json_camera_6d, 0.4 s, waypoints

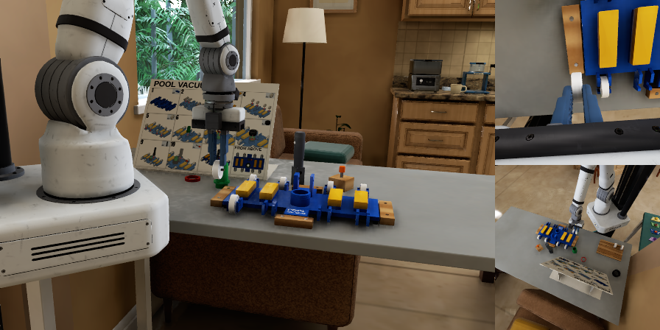R -68 -12 1010, -3 97 25, 97 9 -24, 13. Base. Camera 1169, 2 -97 -24
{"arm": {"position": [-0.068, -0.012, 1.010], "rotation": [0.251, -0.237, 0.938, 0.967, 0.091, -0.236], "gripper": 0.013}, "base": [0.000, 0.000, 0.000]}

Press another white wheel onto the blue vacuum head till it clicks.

{"arm": {"position": [0.034, 0.015, 0.959], "rotation": [0.251, -0.236, 0.939, 0.968, 0.083, -0.238], "gripper": 0.000}, "base": [0.000, 0.000, 0.000]}
